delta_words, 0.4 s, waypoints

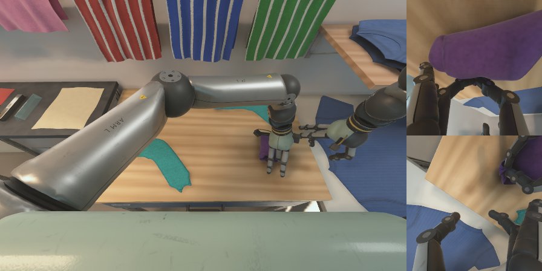R 427 492 251, 0 100 0, -67 1 74, 54, tips 0 -37 145, 23 100 131, 0 35 147, -23 102 129. L 310 557 259, 34 91 -22, 53 0 85, 0, tips 0 11 142, 23 -84 143, 0 -6 143, -23 -78 145. Base. Head 0 57. Camera 1390, 0 84 54, 100 0 0

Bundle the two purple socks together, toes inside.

R down 1 cw 1 open 1t500500500i500504496m500500500 L right 0 open 40t500524503i500484488m500473504r500480488 B500500500 E500499
